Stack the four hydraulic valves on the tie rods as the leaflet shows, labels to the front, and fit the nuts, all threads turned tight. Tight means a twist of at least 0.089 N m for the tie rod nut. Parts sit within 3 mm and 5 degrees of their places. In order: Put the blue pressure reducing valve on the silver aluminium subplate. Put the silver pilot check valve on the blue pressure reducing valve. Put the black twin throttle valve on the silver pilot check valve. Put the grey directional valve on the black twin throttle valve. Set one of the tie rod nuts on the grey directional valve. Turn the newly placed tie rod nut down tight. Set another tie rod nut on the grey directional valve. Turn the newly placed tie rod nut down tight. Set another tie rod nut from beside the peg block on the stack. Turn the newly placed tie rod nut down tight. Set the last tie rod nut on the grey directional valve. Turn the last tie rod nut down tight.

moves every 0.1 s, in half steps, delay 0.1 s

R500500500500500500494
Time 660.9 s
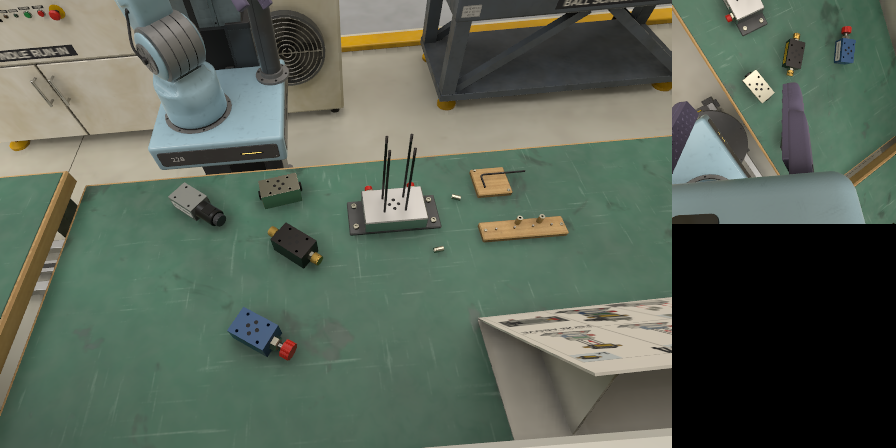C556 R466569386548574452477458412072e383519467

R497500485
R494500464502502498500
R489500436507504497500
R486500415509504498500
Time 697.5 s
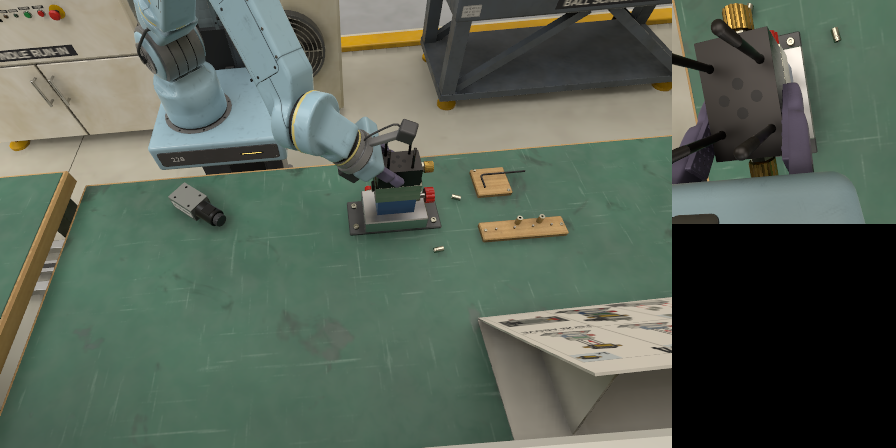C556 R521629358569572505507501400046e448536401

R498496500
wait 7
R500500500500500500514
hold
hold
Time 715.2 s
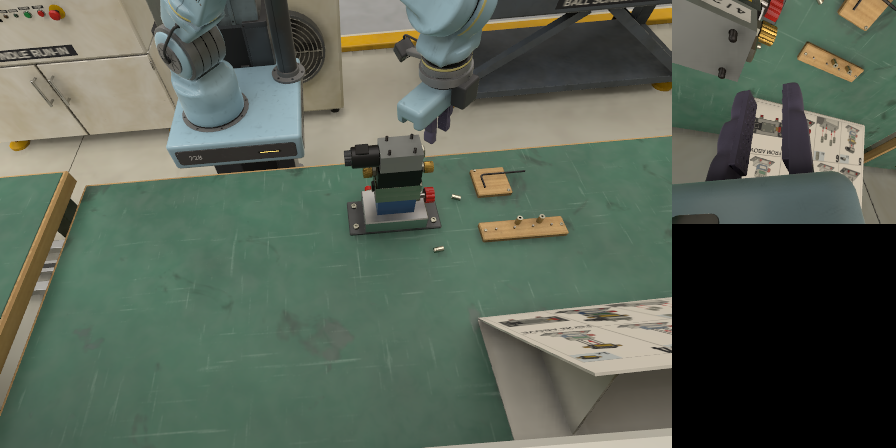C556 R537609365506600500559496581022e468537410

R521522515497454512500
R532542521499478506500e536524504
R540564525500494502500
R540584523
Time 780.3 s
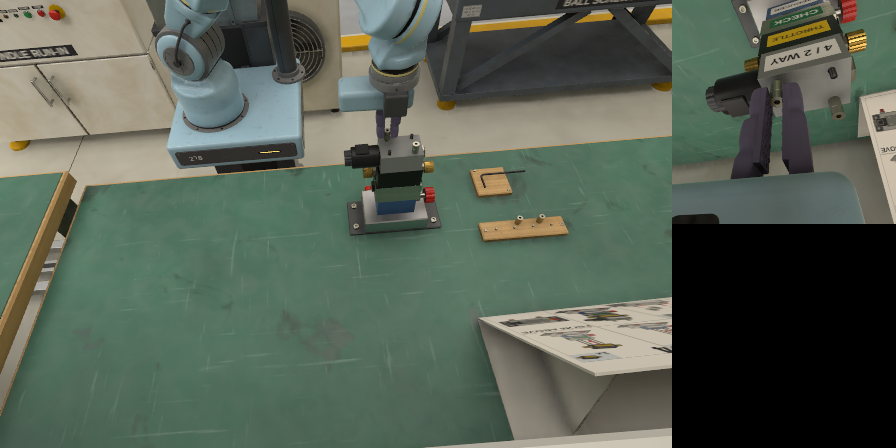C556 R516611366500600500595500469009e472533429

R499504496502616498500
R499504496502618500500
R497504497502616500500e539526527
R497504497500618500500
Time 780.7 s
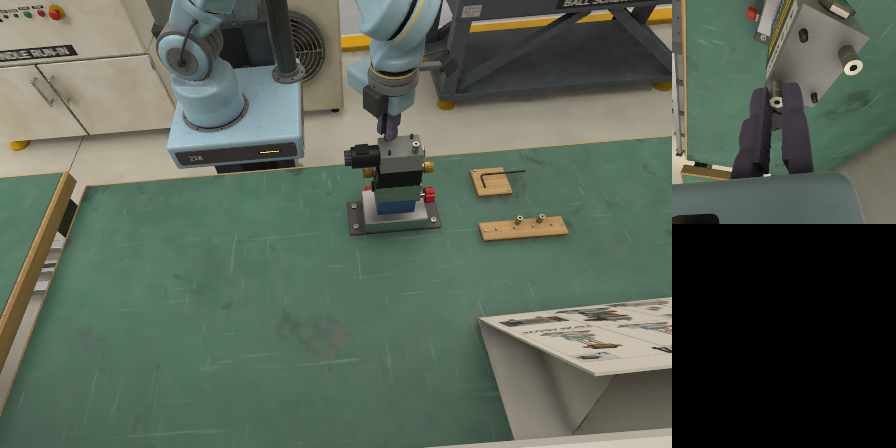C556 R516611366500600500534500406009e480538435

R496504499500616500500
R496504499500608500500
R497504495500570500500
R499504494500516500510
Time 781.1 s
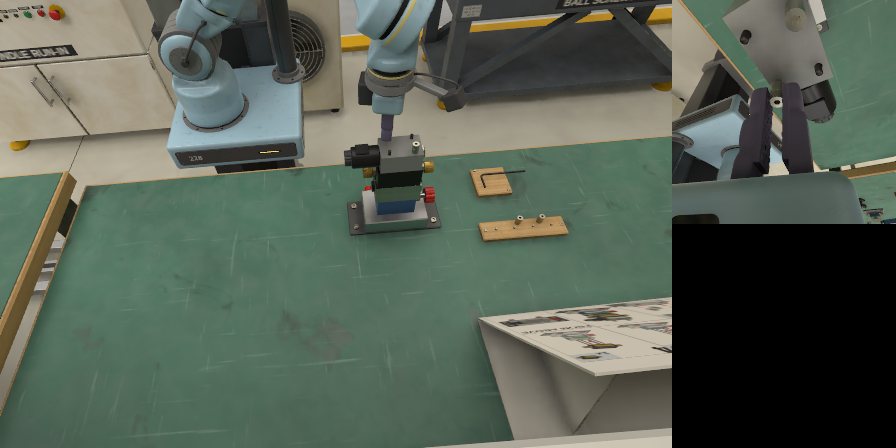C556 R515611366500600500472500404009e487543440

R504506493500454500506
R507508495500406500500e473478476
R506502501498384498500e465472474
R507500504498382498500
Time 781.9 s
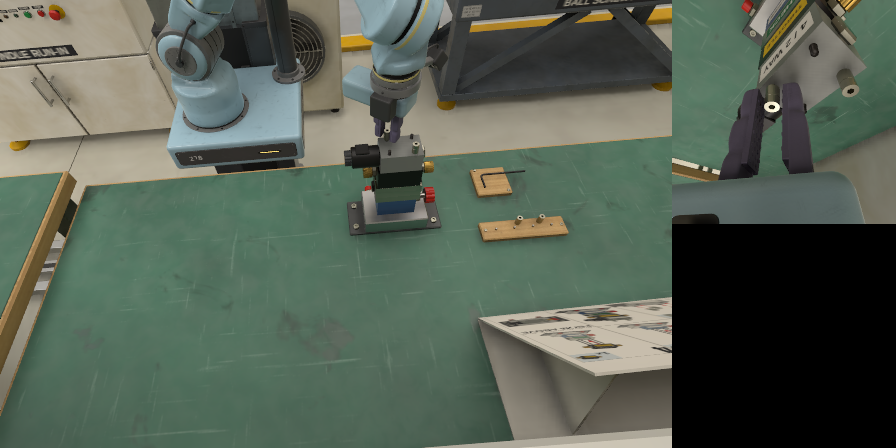C556 R517612366500600500593500464015e473534430

R500498508498382500500e473486482
R500498508498382500500
R498500510498386502500
R495500505500386502500
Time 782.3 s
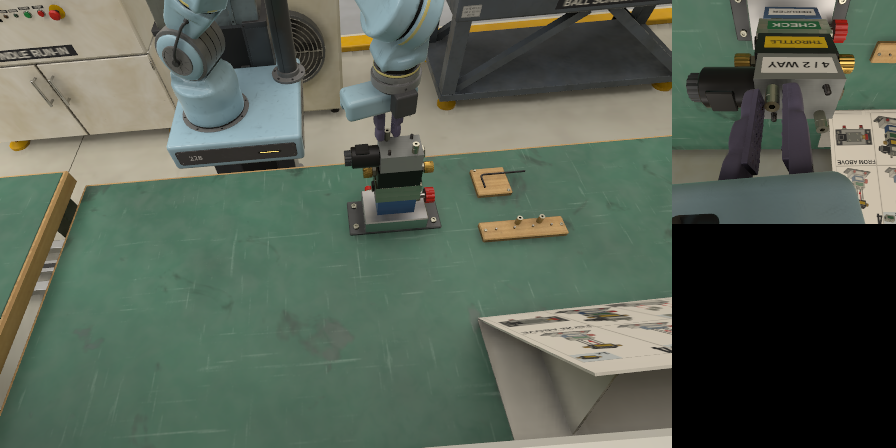C556 R517612368500600500581500558015e467531426

R495500505500388500500
R495500503498390500500
R493498503498390500500
R491500502500390500500e482494488
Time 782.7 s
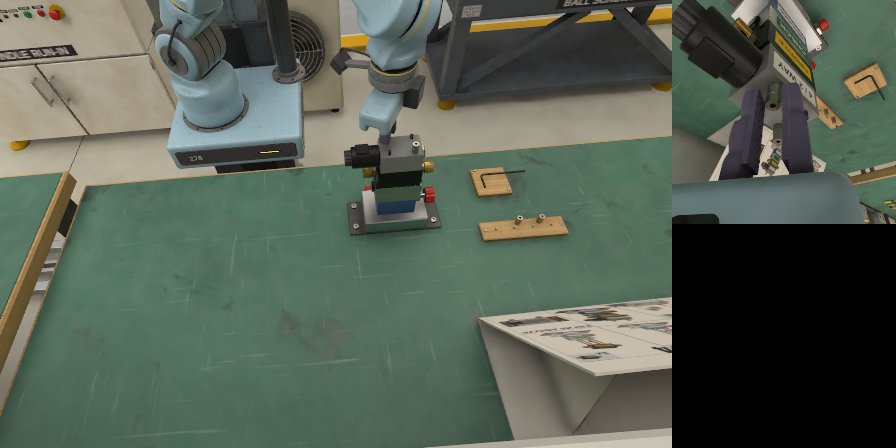C556 R516612369500600500510500599015e461529421

R492500500500394500500
R494500499498394500500
R493500496498392500500
R495500495500392500500
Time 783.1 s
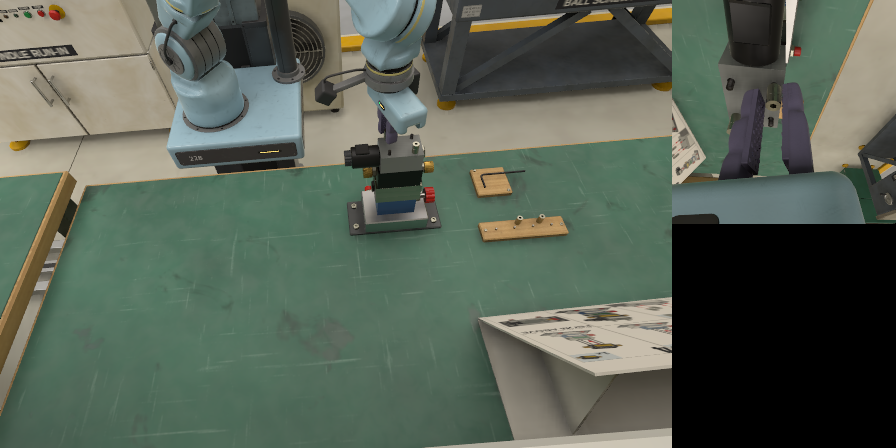C556 R514612368500600500442500582015e457528418

R497500495500396500500
R497500493500394500500
R497500493500400500485
R501500496500440500500
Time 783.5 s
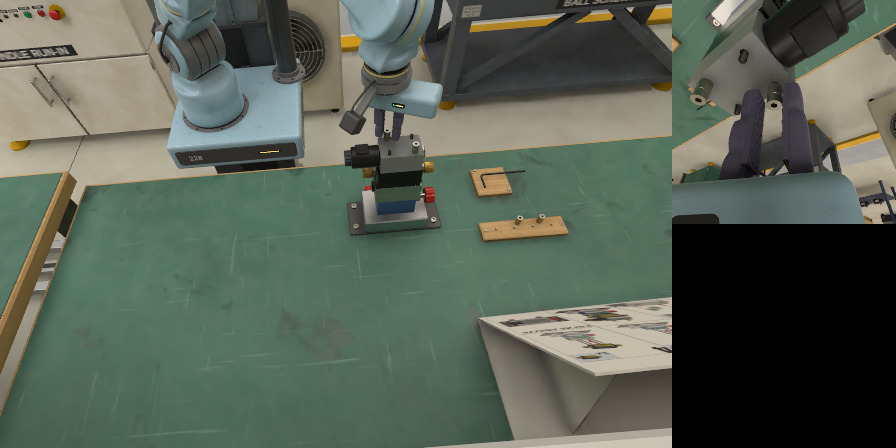C556 R514612367500600500401500517015e454528413

R504500499500480500500
hold
hold
hold
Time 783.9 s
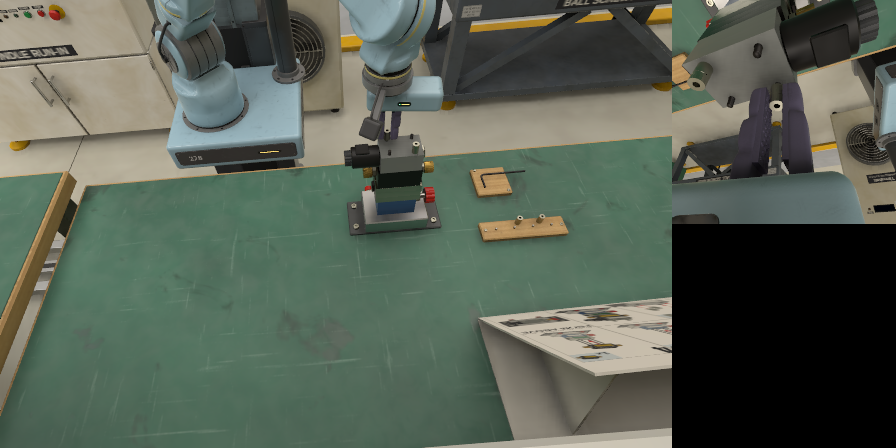C556 R514612367500600500400500508009e454529412

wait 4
R502498502
hold
hold
R501498504500544498500e509498514
R501500506500590498500
R503500507500604500500
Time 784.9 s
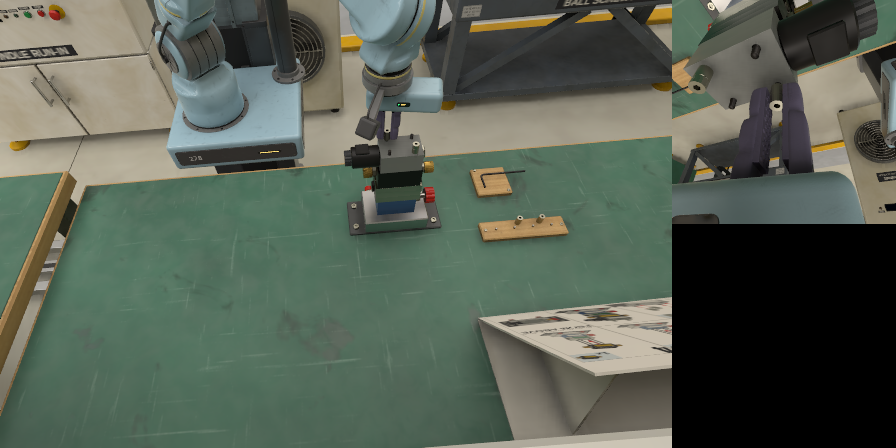C556 R514612367500600500405500531009e456528415

R503500505502606500500
R503500505502608500500
R503500505502608500500
R505500503500608500500e522502523
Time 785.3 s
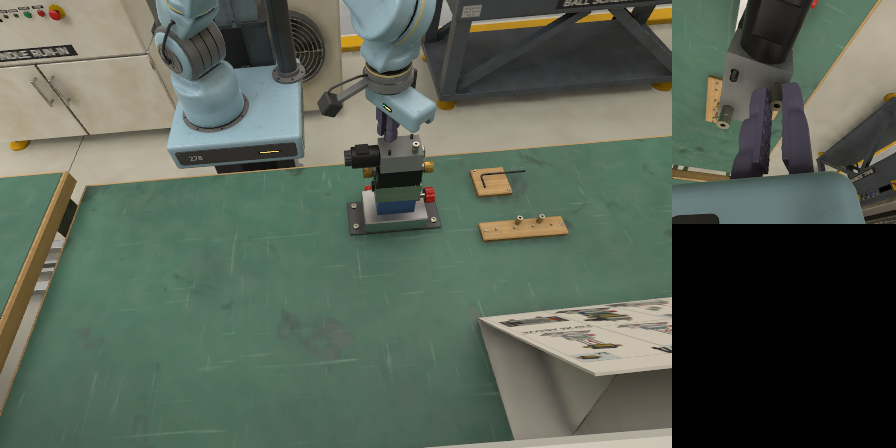C556 R515612368500600500456500590009e458529418

R505500503502608500500
R504500501502606500500
R504500501502608500500
R504500499502612500500e526508522
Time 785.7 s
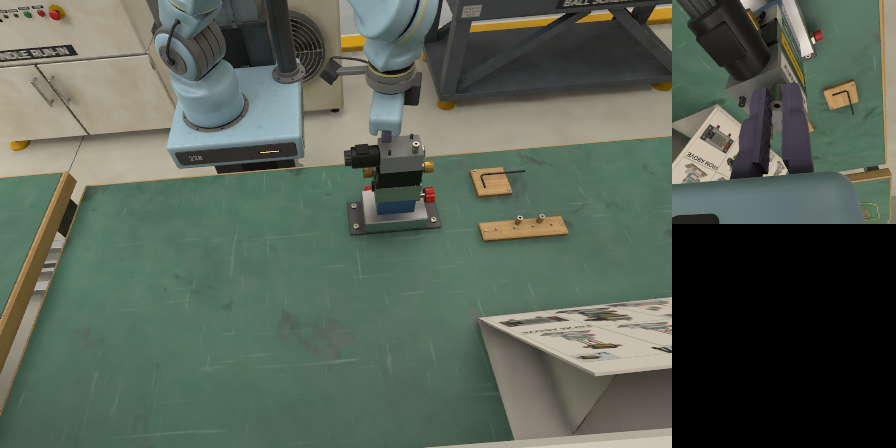C556 R516612368500600500536500593009e463529422

R504500499502612500500
R502500498502612500500
R501500496502614500500
R501500496502616500500
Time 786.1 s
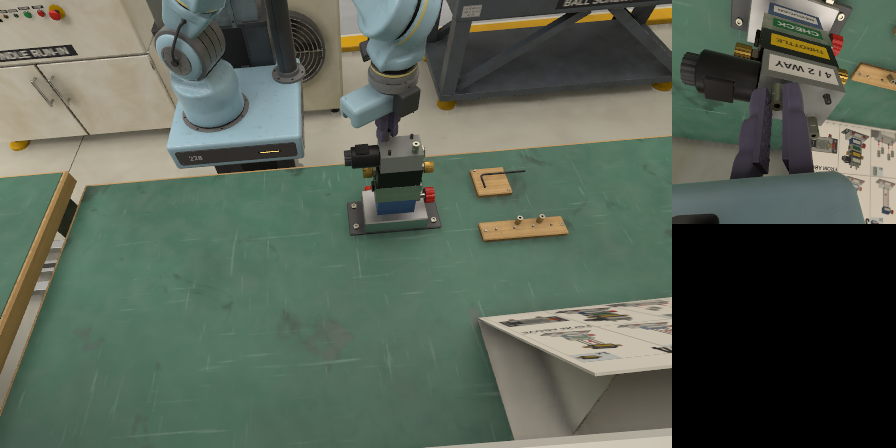C556 R516612367500600500594500534009e468531427

R501502496502618500500e532516523
R499502496502616500500
R497502497502616500500
R497502497502616498500e537522529
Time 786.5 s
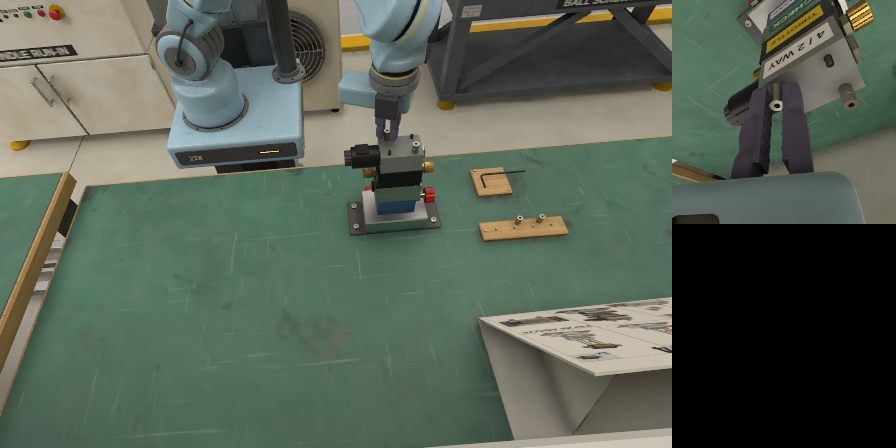C556 R516612366500600500585500448009e475535432

R496502499502618498500
R494502499502618500500
R494502501502618500500
R494502501502610500500
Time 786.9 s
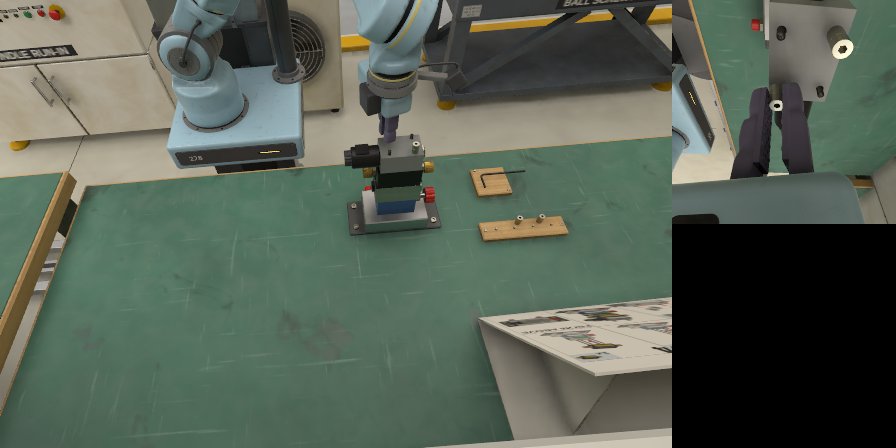C556 R515612366500600500502500400009e484541438

R496502499500568500500
R497502495500516500510
R501502496500454500506
R505502497500406500500
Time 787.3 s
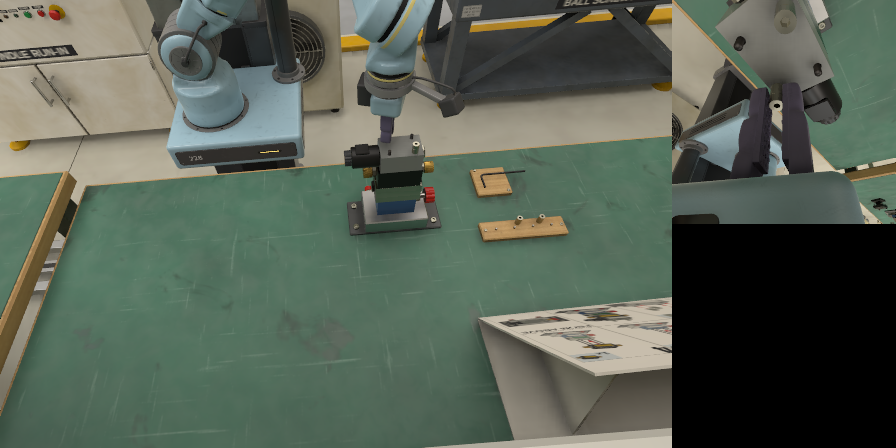C556 R515612365500600500478500402017e485542439

R506498501498384500500e467474474
R508498502498382500500
R507500504498384500500
R505500503498384500500
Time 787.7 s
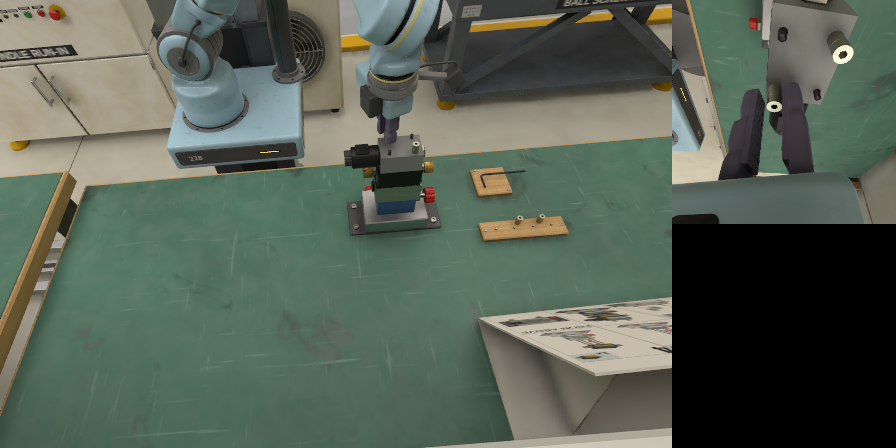C556 R517612366500600500559500420015e477536433

R505500507500382500500
R502498509500382502500
R500498508498382500500
R500500508498384500500e475486484
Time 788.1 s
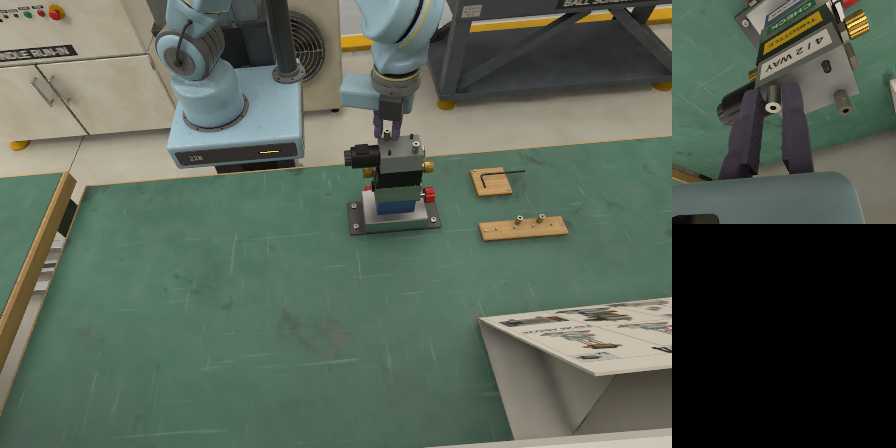C556 R517612367500600500600500508015e469532427

R497500505498386500500e479490485
R496500507500388500500
R495498505500388500500
R495500505498388500500
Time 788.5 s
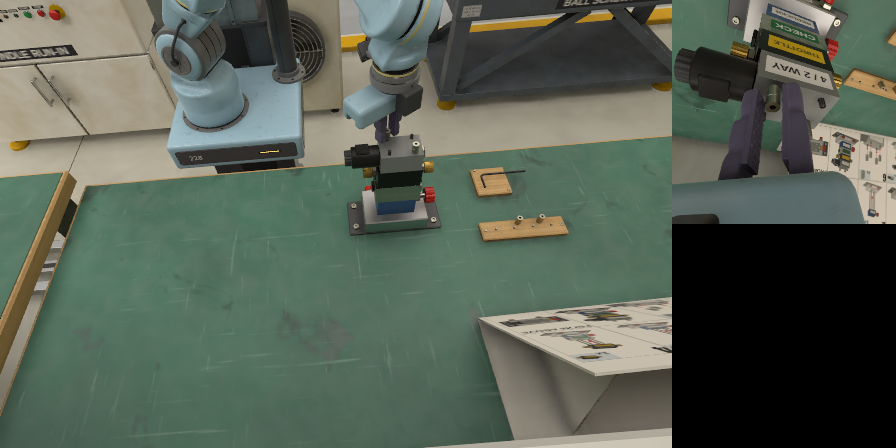C556 R516612368500600500567500574015e464530423

R493500503498390500500
R491500502498392500500
R492500500498394500500
R492498498500392500500e485496486
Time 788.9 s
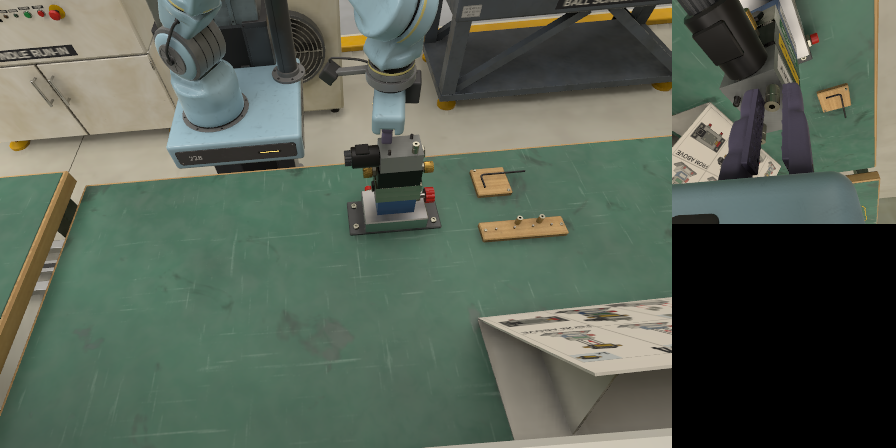C556 R515612369500600500490500599015e459528419

R495498497500394500500
R497500495498392500500
R495500495498394500500
R495500495500394500500
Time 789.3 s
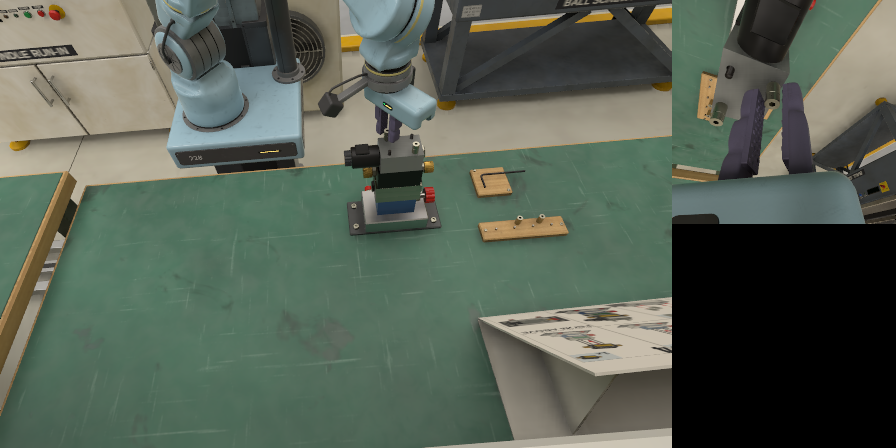C556 R514612368500600500415500553015e455528416

R497500493500400500485
R501500494500440500500
R504502499500480500500
R502502500
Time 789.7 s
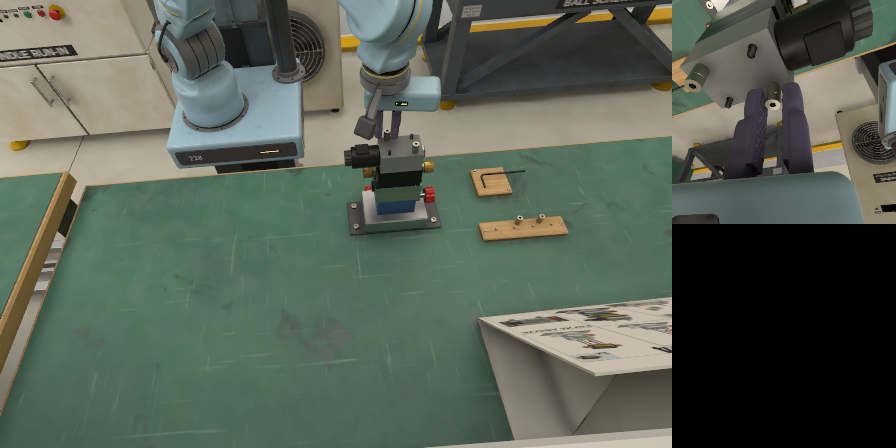C556 R514612367500600500400500508010e454528412

hold
hold
hold
hold
R500502502500548500500
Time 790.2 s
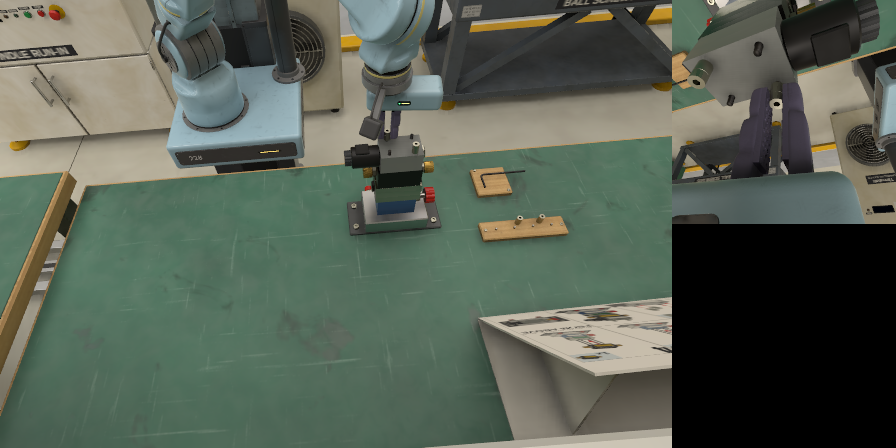C556 R514612367500600500400500507009e454528412

R501502504502592500500e516500522
R501502504502606500500
R503502505500608500500
R503502505500610500500
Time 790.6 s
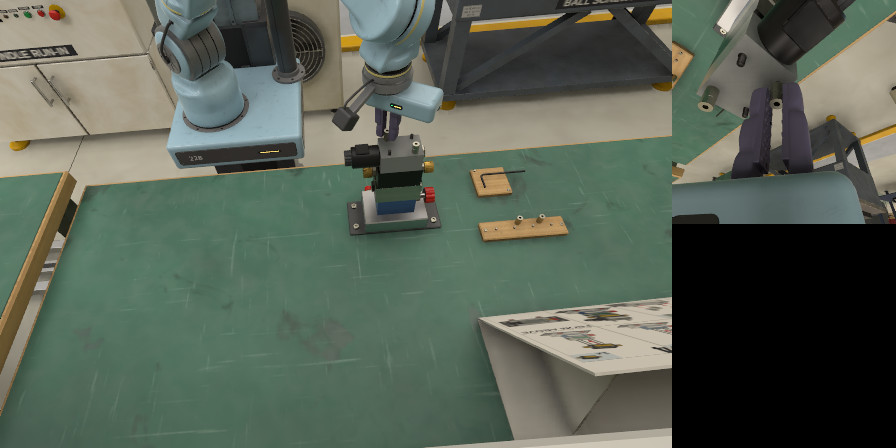C556 R514612368500600500424500565009e457528417

R503502503502610500500
R503502503502608500500
R504502501502608500500e524504522
R504502501502608500500
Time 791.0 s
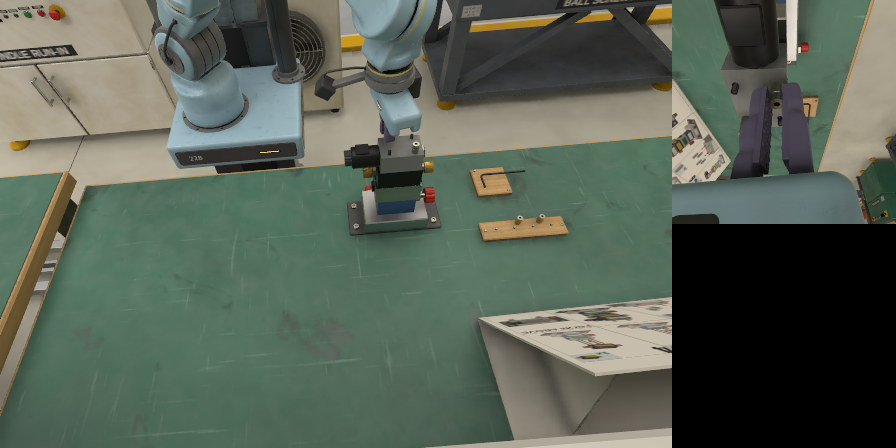C556 R515612368501600500495500600009e461529420

R504502501502612500500
R502502498502614500500
R502502498502614500500
R502502498504614501500e528512522
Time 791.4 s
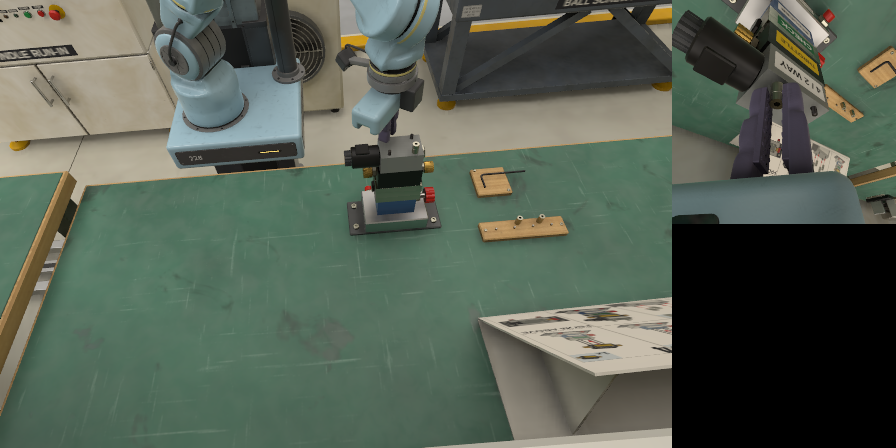C556 R516612368500600499571500570009e465530424

R500502498504614501500
R500504498502618500500
R498504498502620500500
R498504498502620500500e535516526
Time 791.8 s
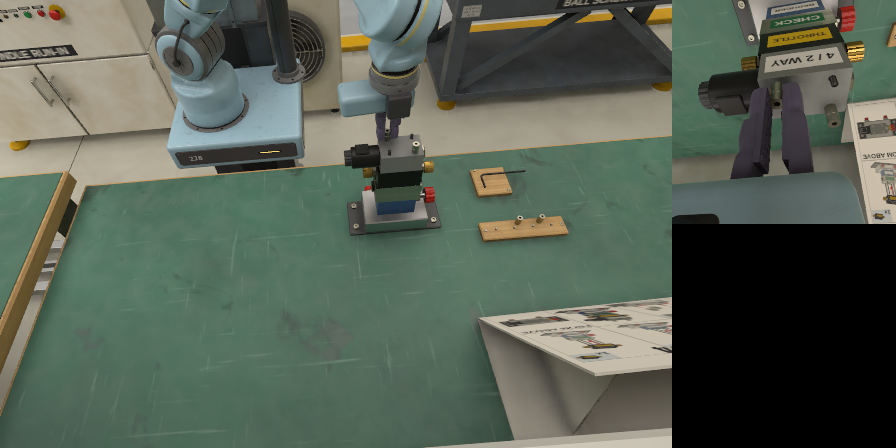C556 R516612367500600500598500479009e471533429

R498504498502618500500
R497504497502618500500
R496504499502618500500e539526529
R496504499502620500500
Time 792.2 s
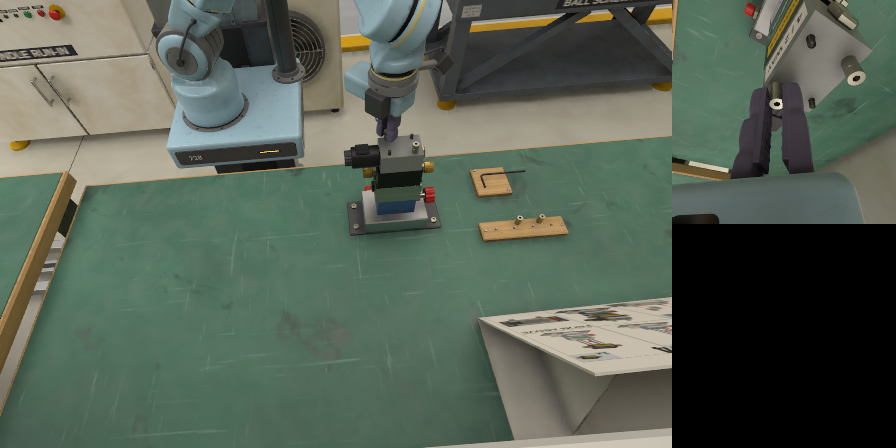C556 R516612366500600500556500417009e479537435

R496504501500620500500
R496504501500612500500
R496504499500568500500
R499504496500516500510
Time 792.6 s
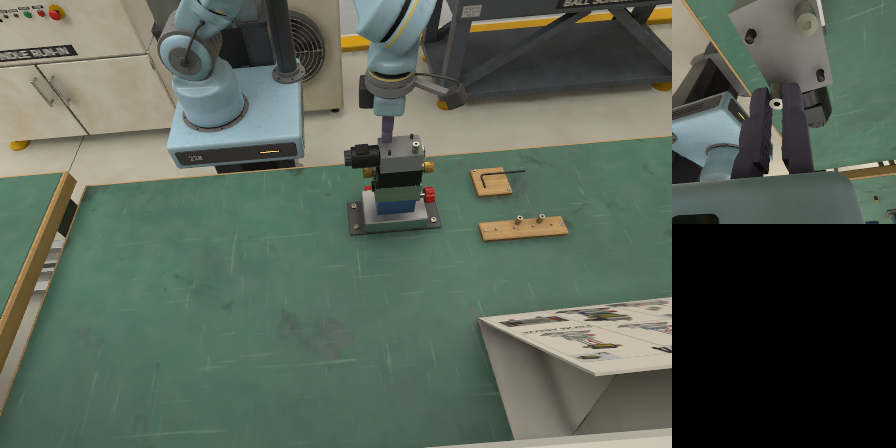C556 R515612366500600500474500403009e486543440

R501504494500456500506
R505502497500408500500
R508498502498386498500e464472476
R510498502498382498500
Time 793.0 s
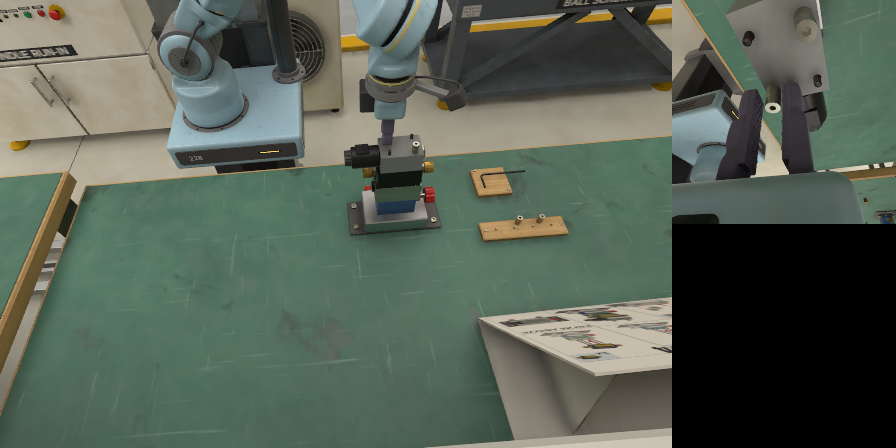C556 R515612365500600500519500402015e481539435

R507498504498382500500
R505498505498382500500
R505500507500384500500
R503500507500384502500
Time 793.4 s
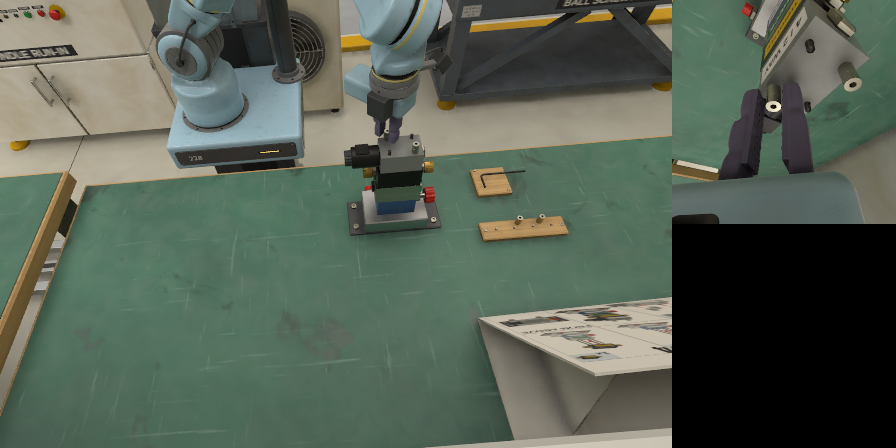C556 R517612366501600500588500453015e473534429

R500498508498382500500e473486484
R500498510498384500500
R498500508498386500500
R495500505500386500500
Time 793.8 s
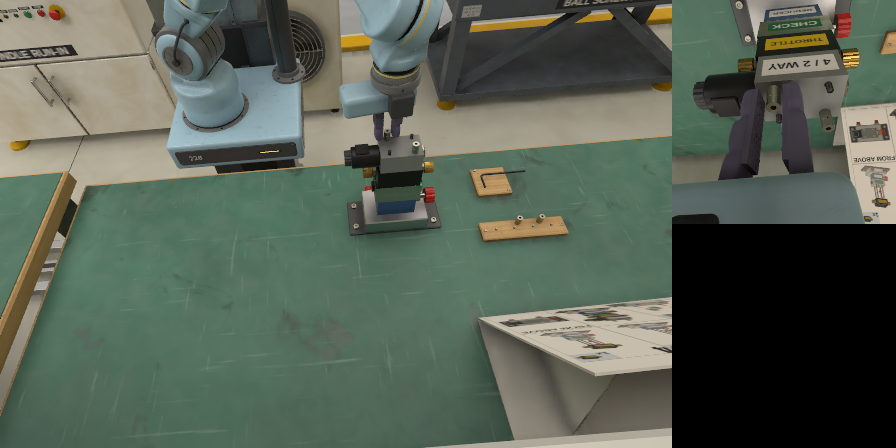C556 R517612368500600500592500539015e467531425

R493500505500388500500
R495500505498390500500
R493500503498390500500e480492487
R493500503498390500500
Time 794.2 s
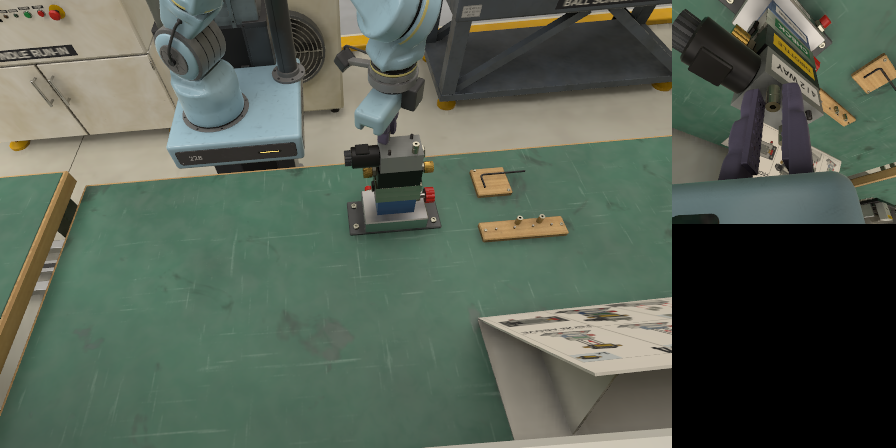C556 R516612369500600500531500595015e461529421

R494500501498392500500
R492498498500394500500
R493498496500394500500
R495500495498394500500
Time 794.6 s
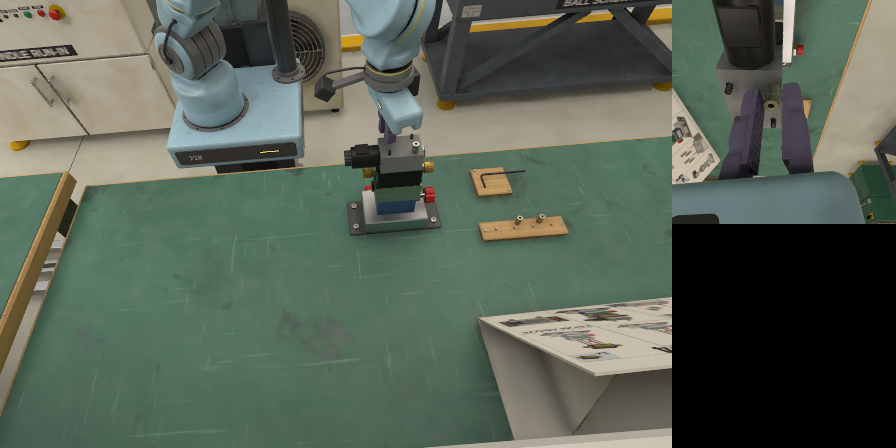C556 R514612369500600500451500587015e457528417

R495500495498394500500
R495500493500394500500e489502485
R497500493500402500485
R503502497500438500500
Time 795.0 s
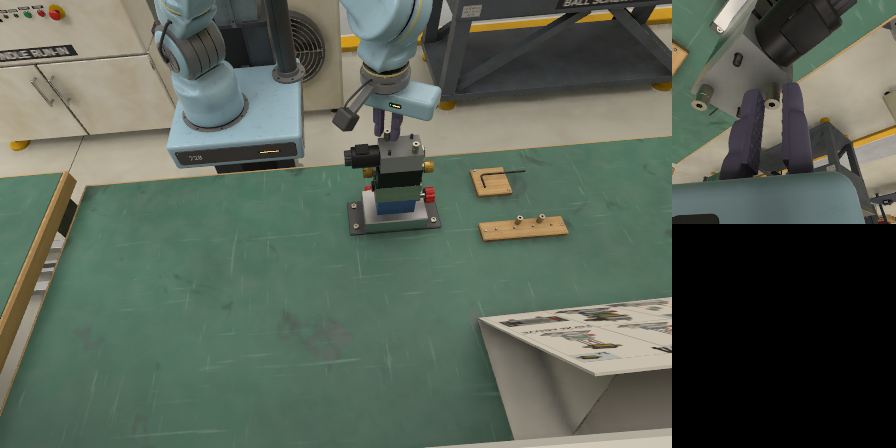C556 R513612367500600500402500517013e454528414

R505500497500478500500
hold
hold
R500500502500546500500
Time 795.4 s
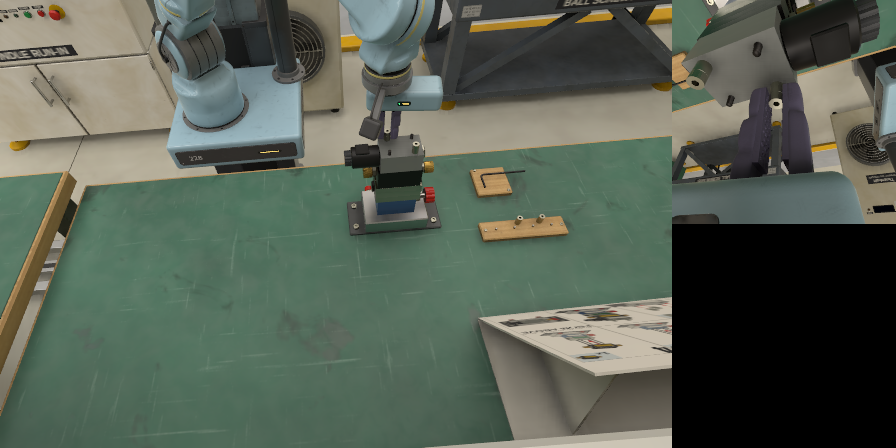C556 R514612367500600500400500507009e454529413

R501502504500590500500
R501502504502608500500
R501502504502606500500
R502502502500606500500
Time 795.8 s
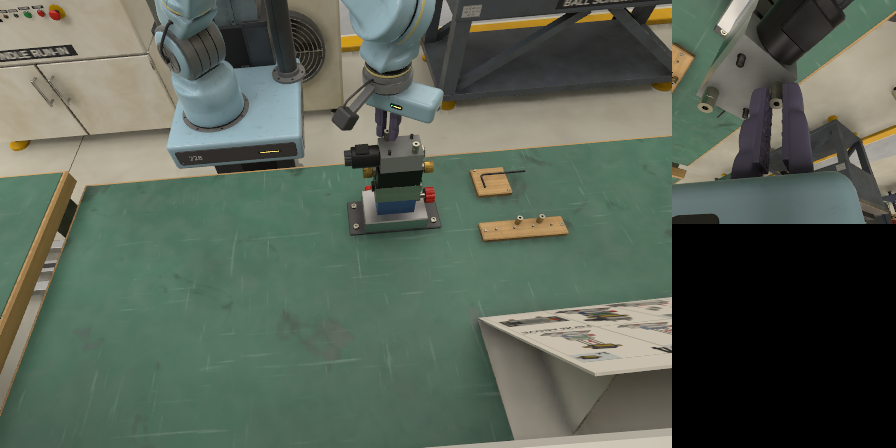C556 R515612368500600500431500572009e457528416

R503502503500610500500e522502523
R503502503502610500500
R504502501502606500500
R502502500502608500500
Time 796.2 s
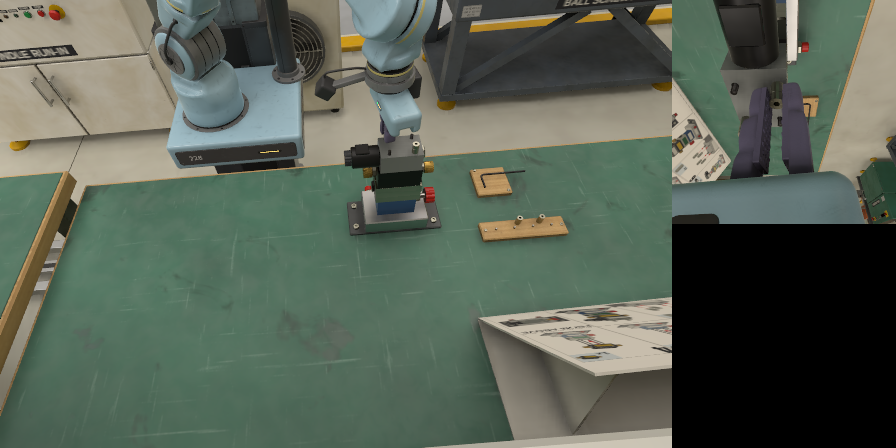C556 R515612368501600500496500600009e461529420

R502502500502610500500
R502502500502610500500e528508522
R502502498504612501500
R502502498504614501500
